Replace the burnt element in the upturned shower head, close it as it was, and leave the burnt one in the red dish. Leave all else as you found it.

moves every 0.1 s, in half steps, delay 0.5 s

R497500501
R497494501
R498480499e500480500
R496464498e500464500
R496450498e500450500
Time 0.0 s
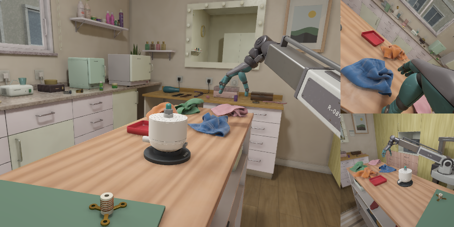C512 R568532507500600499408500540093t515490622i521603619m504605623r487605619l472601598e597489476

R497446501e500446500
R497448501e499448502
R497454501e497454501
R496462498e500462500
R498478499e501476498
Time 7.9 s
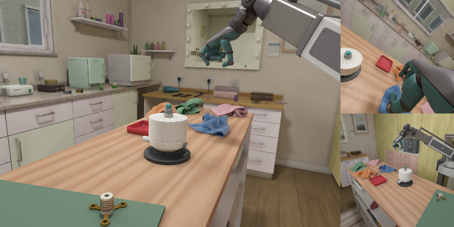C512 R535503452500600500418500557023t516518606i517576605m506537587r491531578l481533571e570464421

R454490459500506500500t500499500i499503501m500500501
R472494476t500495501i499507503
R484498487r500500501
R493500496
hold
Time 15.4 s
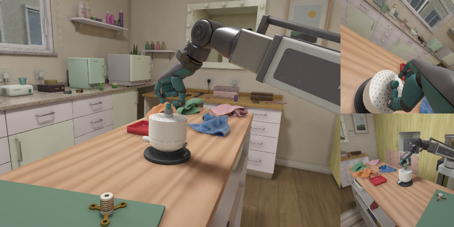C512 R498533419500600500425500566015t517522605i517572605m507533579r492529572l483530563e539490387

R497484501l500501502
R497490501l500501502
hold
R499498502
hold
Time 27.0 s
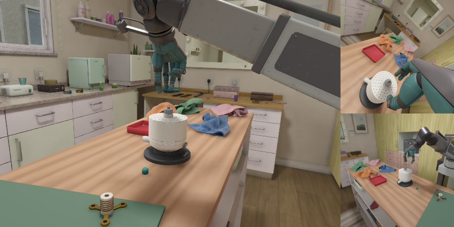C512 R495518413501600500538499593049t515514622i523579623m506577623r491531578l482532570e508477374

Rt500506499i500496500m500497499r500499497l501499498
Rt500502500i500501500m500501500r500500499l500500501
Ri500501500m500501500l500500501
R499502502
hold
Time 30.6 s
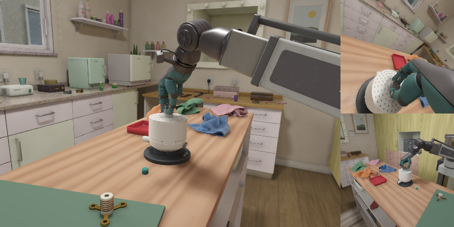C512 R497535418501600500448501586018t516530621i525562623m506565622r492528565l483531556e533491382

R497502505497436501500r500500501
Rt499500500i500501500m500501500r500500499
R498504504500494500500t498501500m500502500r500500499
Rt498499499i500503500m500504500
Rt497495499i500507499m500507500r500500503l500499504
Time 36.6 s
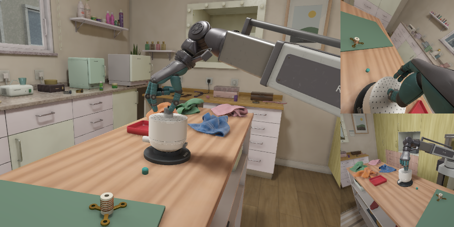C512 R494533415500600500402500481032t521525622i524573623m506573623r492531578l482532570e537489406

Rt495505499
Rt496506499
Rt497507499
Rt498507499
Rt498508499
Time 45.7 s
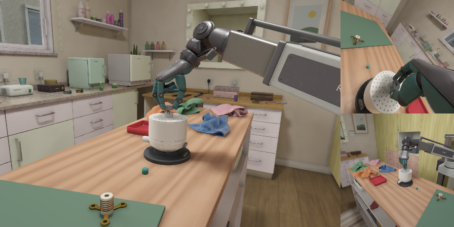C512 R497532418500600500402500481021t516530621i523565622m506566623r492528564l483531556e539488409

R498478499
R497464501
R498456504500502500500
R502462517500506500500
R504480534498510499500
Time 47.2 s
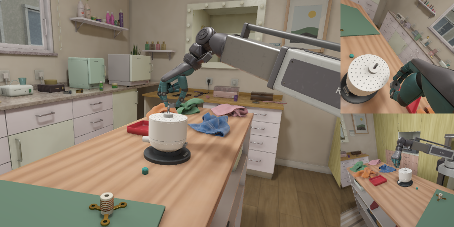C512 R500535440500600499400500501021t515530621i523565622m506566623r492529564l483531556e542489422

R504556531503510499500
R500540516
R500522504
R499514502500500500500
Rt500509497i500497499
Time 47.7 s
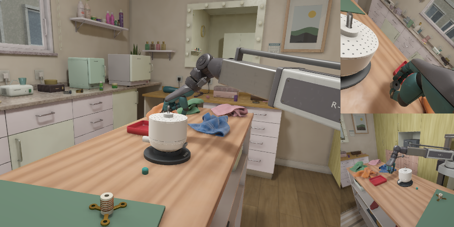C512 R503555458500600499402500519021t515530621i523565622m506566623r492529564l483531556e544505434

hold
hold
hold
R498500499
hold
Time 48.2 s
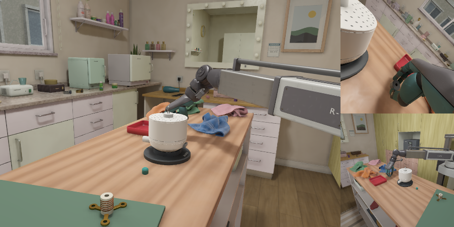C512 R504563461500600500402500522021t515530621i523565622m506566623r492529564l483531556e544513437

R498498499
hold
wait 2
R500514500503500499500
R500526500507500499500
R498526499t499509498m501493497
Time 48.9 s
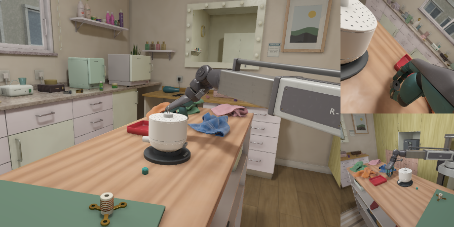C512 R503563461500600500402500522021t515530621i523566622m506566623r492529564l483531556e544514437

R498518499
R500512500502500501500
R500508500t500507498i499498500m500495498
Rt500503499i500499500m499498500r500500499
R497500501t501500500i500501500m499500500r500500501
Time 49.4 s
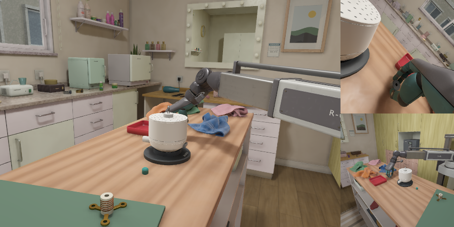C512 R504566461500600503402500522021t515530621i523566622m506566623r492529564l483531556e544516436

Rt500499500m500501500r499500500
Ri500501500r500500499
Rt500499500i500502500m500501500r500500499
Rt500496500i500504500m500503500r501500500l500500501
Rt500492500i500507501m500508500r500500503l500500502
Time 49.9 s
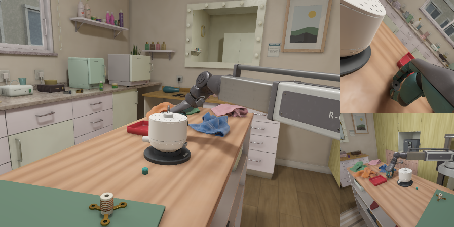C512 R504568461500600504402499522022t514529622i523566622m506566623r492529564l483531556e545518435

Rt501492500i500507501m500507500r499501506l500499506
Rt500495500m500504500l500500510
R500498500t500499500i500502500r499503506l500500506
R500484500r500502507l500501508
R500470500r500500505
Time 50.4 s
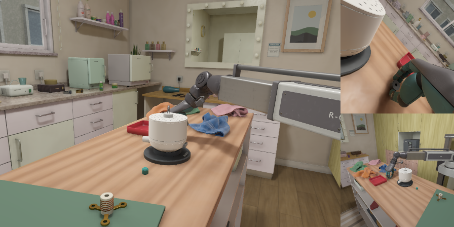C512 R503568461500600504402499522028t515526622i524569622m506569623r493529565l483531556e544518435

R498466499r500500504l500501506
R498470499l500501502
R497480501l500501502
R499490502
R499496502
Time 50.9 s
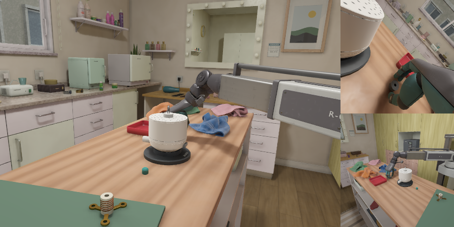C512 R504566461500600504402499522039t515520622i524575623m506575623r492531575l482531566e545517435

hold
R498500499
hold
hold
hold
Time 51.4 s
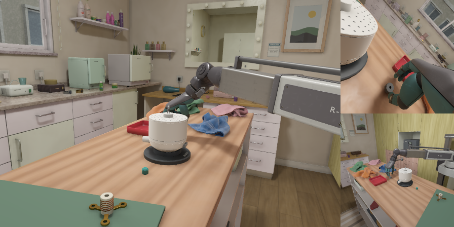C512 R504560461500600504402499522039t515520622i524575623m506575623r491531578l482532570e544512435

Rt500499500i500501500
Rt500493501i499509500m499492497
Rt500482502i496519499m498479489
Rt500474501i495525497m499471477
Rt500476499i494520495m501471469
Ri495512496m502481475
Rm501491486
Rm500497494
hold
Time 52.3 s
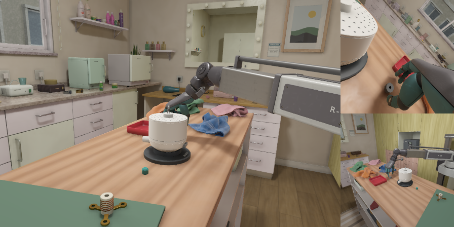C512 R504560461500600504402499522049t515510623i521588623m505561617r491531578l482532570e544511435

R498490499
R499474497498502499500
R497454485497506501500t500504500i500497501
R493438462494512503500t500507500i500494502
R490432442488520505500t500510500i500491503
R488430430486524506500t500511500i499490503
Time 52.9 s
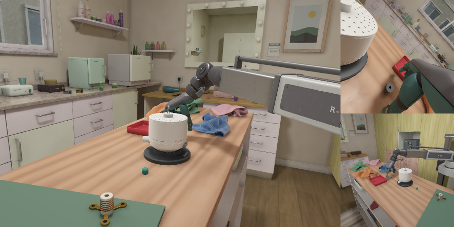C512 R504560461500600504402499522065t515490622i515604618m506537587r491531578l482532570e544511435

R486436420485526508500t500510496i499491499
R486442415485528508500t500511489i499490492
R486448413482530508500t501510487i501489487
R486454413482530508500t501509488i502489485
R486468415482530508500i501496493
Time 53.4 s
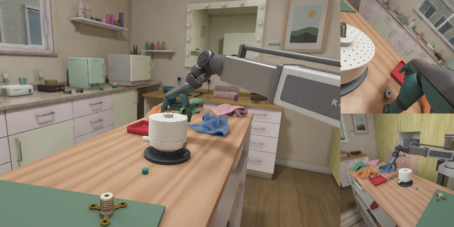C512 R503548454498600500405498530056t515497622i516598620m506536587r491531578l482532570e544502428

R488486421485526508500t501506496i501496495
R490504442488520505500t500502499i500499500
R494520469494510503500t500504500i500496499m500499498r500499497l500500499
R496526491t500501500i500499499m501500500r500500499l500500501
R498518499t500502499i500500499
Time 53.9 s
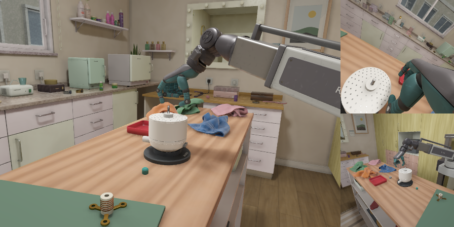C512 R499533431489599487416498554031t516513610i516581610m506536587r491531578l482532570e545491407

R499508502t501505498i501496498m500499498r500500498l501500499
Rt500500499i500499500m500500501r500500501l500501501
hold
Ri500502500r500500501
Ri500501500
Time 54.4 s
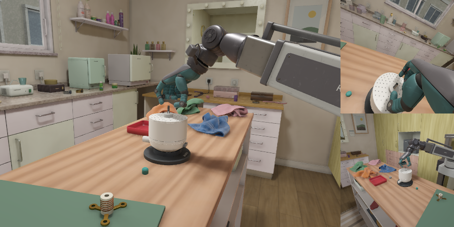C512 R497534418483597481425500566022t516519606i516577606m506536586r492531577l482532569e545493395

hold
Rt500499500
hold
hold
R498516504
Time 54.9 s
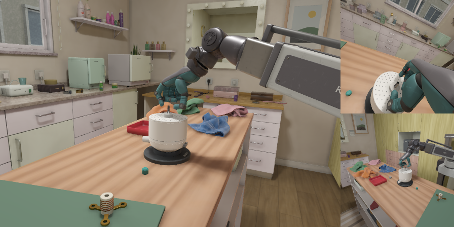C512 R497535418483597481424500566022t516520606i517577605m507536587r492531578l481533571e545494395

R498528504t500502499i500498500
R498532504t501505498i501495500
R499526502t501508499i501492500
R497518501t501510499i501490499
R498512499t500501499i500499499m500500499r500500499l501500500
Rt500502499i500498499m500499497r500499497l501499498
Rt500505498i501495497m500498496r500499496l502499496
Rt500508498i501492497m500498496r500499496
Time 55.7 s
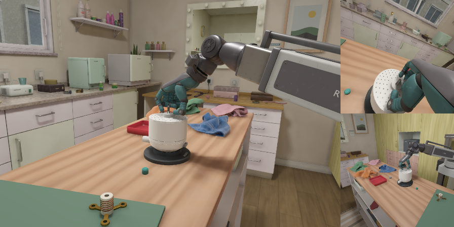C512 R497540419483597481424500565017t517522604i517574605m507536587r492531578l481533571e545497395

R499500502m500498496r500499496l502499496
Rt501509497i501491497m500498496r500499496l502499496
Rt501510497m500498496r500499496
Rm500499496r500499496l501499496
R497490501t501510496m500499496r500499496l500499496
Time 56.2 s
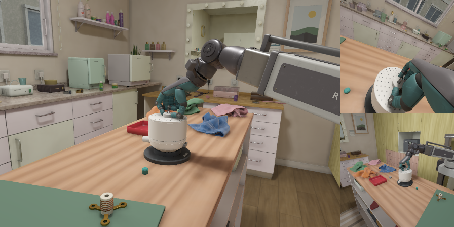C512 R497542419483597481424500566009t517527604i518568604m507535584r492530576l482532568e545500395

R497478501m500499496r500499496
R499462502m500499496r500499496l500500498
R499450502m500500496r500499496l501501498
R499440502
R497436501
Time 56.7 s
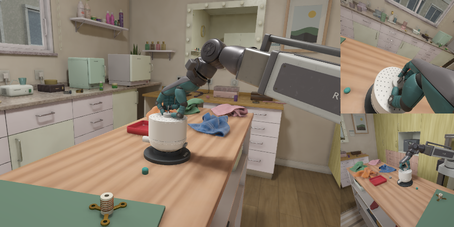C512 R497542419483597481424500565007t517528604i518568605m507532578r492529571l484530562e545499395

R499436502m500501498r500500497l500501499
R499436502
R499436502
R499438502
R510446507
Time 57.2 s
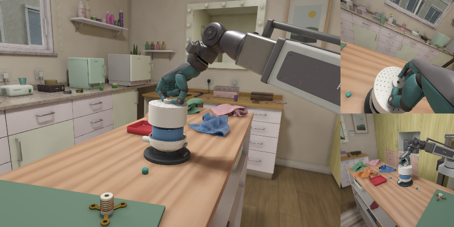C512 R497530419483597481424500566007t518528604i518567605m507532573r492528567l484530558e545491395

R525460518498498499500
R548492537498496499500
R567522552500494500500
R575548559500494500500
R573560555500494500500
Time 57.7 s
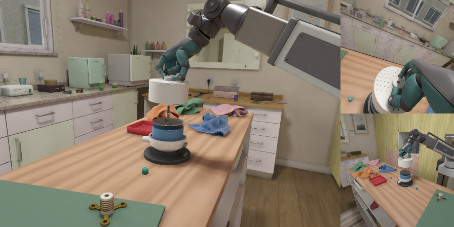C512 R497513419483597481424500566007t518528604i518567605m507533571r492528565l483531556e544477396

R566572551501494498500
R559580546501494498500
R550590538
R542596532501496498500
R529596522
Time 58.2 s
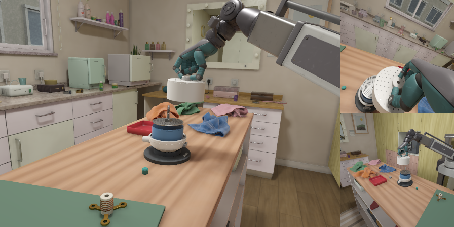C512 R512516430484597480422500562007t518528604i518567605m507533571r492528565l483531556e555477405

R517588516
R507568508
R503546504
R499526502
R498514499500500500500
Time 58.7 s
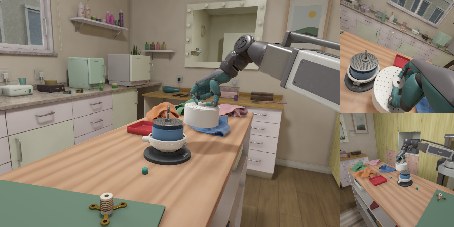C512 R526539440485597479419500559007t518528604i518567605m507533571r492528565l483531556e568495415

hold
hold
hold
R499510502497500496500
R499522502496500495500
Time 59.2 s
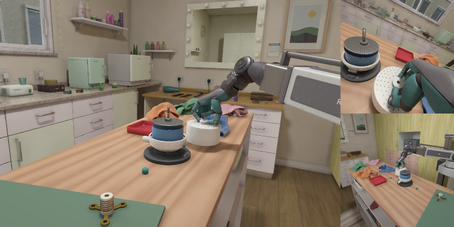C512 R528553442485597479419500559007t518528604i518567605m507533571r492528565l483531556e570508416

R498522504496500495500
R497516501
R497512501
R498508499t500508496i501494498m500500499r500501499
R499500502t500503499i500498500r500500499
R499496502t500499500i500501500m500500501r500499500
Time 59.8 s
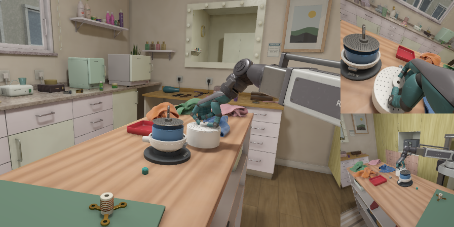C512 R528555442487597478419502559007t518528604i518567605m507533571r492528565l483531556e570510417

R497494501m500500501r500499500
R498494499t500499500i500501500
Rt500499500
Rt500496500i500503499
Rt499495500i499506499m500501505r500500503l500499504
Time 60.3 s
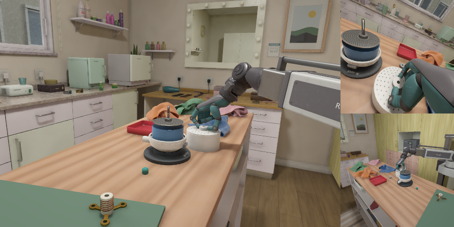C512 R528558442488597477419504559007t518528604i518567605m507533570r492528565l483531556e569511417

Ri499505500m500502509r499502506l499500505
Ri499502501m500502509r499502506l499501510
R497496501i500500501m499502508r499501504l499501508
R496482498m499502507r499503506l500500503
R489464494m499502506r500502506l500501506
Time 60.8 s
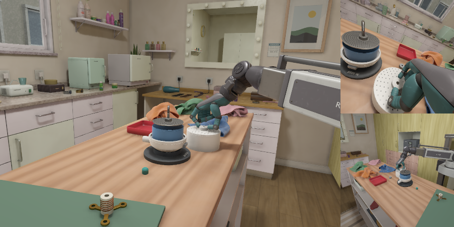C512 R528557442488597477419504559011t518526605i517570605m507533571r493527565l483531556e569511417

R472444480500502500500i500499500m500501503r500501503l500501502
R450434466502504501500m500501502r500501502l500501505
R434434453502506501500l500501502
R426440447501506503500
R421448444501506503500
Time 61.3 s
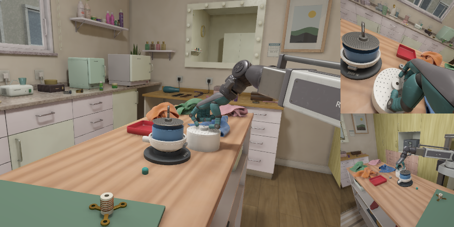C512 R528555442488597477419504559018t517522605i517574605m506535583r491529573l482531566e569509417

R418458442501506503500l500500501
R419474443501506503500
R430494449501506503500
R454514468501504503500
R478526486
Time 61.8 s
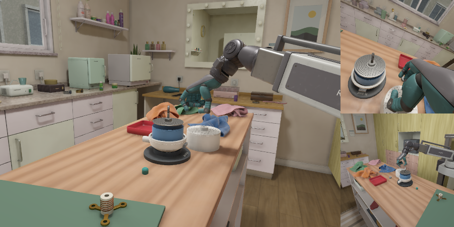C512 R516540433486597479421503562018t517522605i517574605m506536586r491532578l482532570e559497408

R493524496
R497514501
R499506502
hold
hold
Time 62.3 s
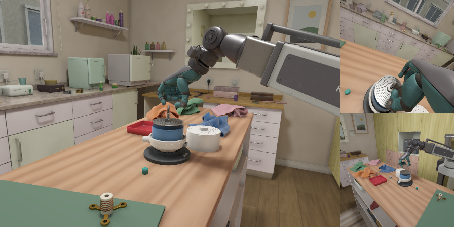C512 R498535419484597481425501566018t517522605i517574605m506536586r491532578l482532570e545493396

hold
hold
R499514502
R500528500t500502500i500498500
R500532500t501505499i501495500
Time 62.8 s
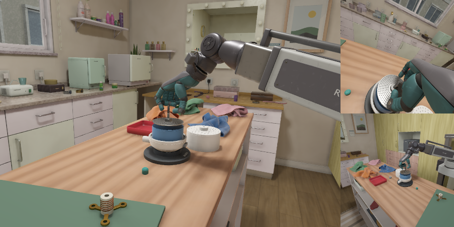C512 R497538419483597480425500566018t517522605i517574605m506536586r491532578l482532570e545496395

R500528500t501508499i501491499
R499518502t500510499i501490499
R499512502t500509500i500495500
Ri501495499
Rt500495500i500498499
Rt500498498i501494497m500499497r500499496l501500498
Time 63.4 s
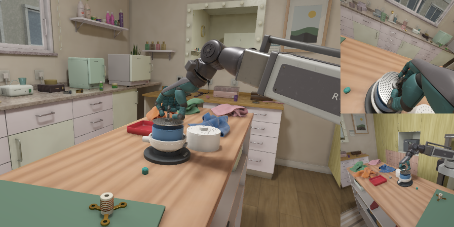C512 R497543419483597480425500566014t517524604i517571605m506536586r491532578l482532570e545500395

Rt500502497i501492496m500498496l502499496
Rm500498496r500499496
Rt501507498i502491496m500498496r500499496l502500496
Rm500498496r500499496l502499496
R497490501m500499496r500499496
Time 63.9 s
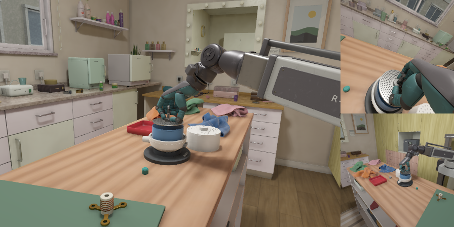C512 R497545419483597481425500566006t517529604i518564605m506536586r491532578l482532570e545502395

R497478501m501499496r500499496l501499496
R498460499m501499496r500499496l500499496
R500448500t500506496m500499496r500499496
R500440500m500499496r500499496l500500498
R499436502m500499496r500499496l501501498
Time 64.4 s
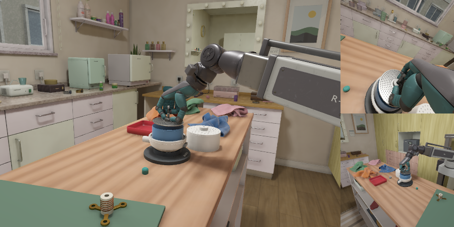C512 R497545419483597480425500566002t518530604i519562604m506533580r492530573l483531564e545502395

R496436498
R492442494m500500497r500500496l500501499
R470476470
R448512449
R433542434
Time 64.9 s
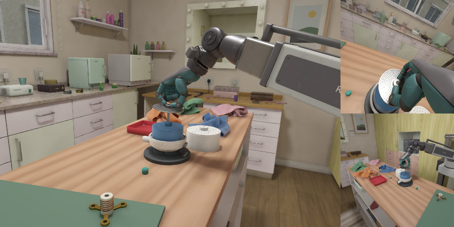C512 R497533419483597481425500566001t518531605i519562604m507532574r492528568l483530559e545493395

R432554432
R432562432499502502500
R434562433
R436566434
R438568437500500500500
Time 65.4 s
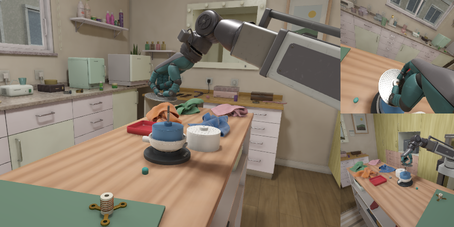C512 R490526411484597481425500566001t518531605i519562604m507532571r492528565l483531557e540486391

R439572440
R441574441
R447574447
R456570456
R472558471
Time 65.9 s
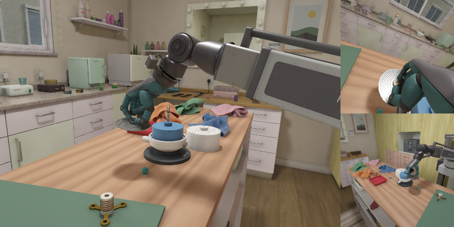C512 R473543393483597481425500566001t518531605i519562604m507532571r492528565l483531557e527499375

R485544485
R495526497
R497514501
hold
hold
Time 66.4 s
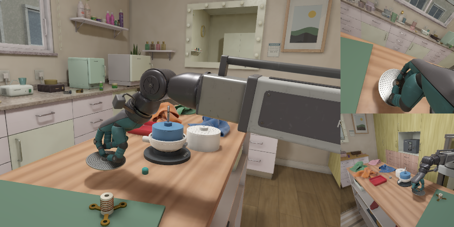C512 R460562379483597481425500566001t518531605i519562604m507532571r492528565l483531557e515514364

hold
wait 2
R501500503t500506495i501492497m500501499r500501498
hold
R501500503
hold
